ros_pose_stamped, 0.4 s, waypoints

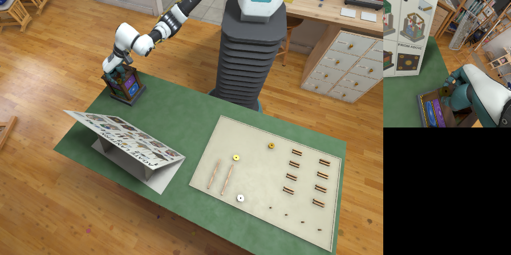R 477 -584 171, -1 -2 -100, 49 -87 1, 9, tips 10 30 125, 20 62 125, 7 45 74, -10 41 66, -21 40 60. Base. Camera 996 -111 823, -45 -13 -88, -20 98 -4
pose: {position: {x: 0.4774, y: -0.5843, z: 0.1714}, orientation: {x: 0.968, y: 0.253, z: -0.007, w: 0.008}}
gripper: {position: 0.0089}
thumb: {thumb_x: 0.0095, thumb_y: 0.0297, thumb_z: 0.1249}
index: {index_x: 0.0199, index_y: 0.0623, index_z: 0.1252}
middle: {middle_x: 0.0069, middle_y: 0.0448, middle_z: 0.0741}
ring: {ring_x: -0.0098, ring_y: 0.0407, ring_z: 0.0660}
little: {little_x: -0.0211, little_y: 0.0397, little_z: 0.0596}
base: {forward: 0.0000, left: 0.0000, turn_left: 0.000}

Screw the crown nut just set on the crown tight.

pose: {position: {x: 0.4774, y: -0.5841, z: 0.1724}, orientation: {x: 0.966, y: 0.258, z: -0.003, w: 0.007}}
gripper: {position: 0.0128}
thumb: {thumb_x: 0.0158, thumb_y: 0.0258, thumb_z: 0.1247}
index: {index_x: 0.0152, index_y: 0.0670, index_z: 0.1250}
middle: {middle_x: 0.0069, middle_y: 0.0438, middle_z: 0.0731}
ring: {ring_x: -0.0098, ring_y: 0.0408, ring_z: 0.0653}
little: {little_x: -0.0209, little_y: 0.0397, little_z: 0.0597}
base: {forward: -0.0001, left: 0.0000, turn_left: -0.001}
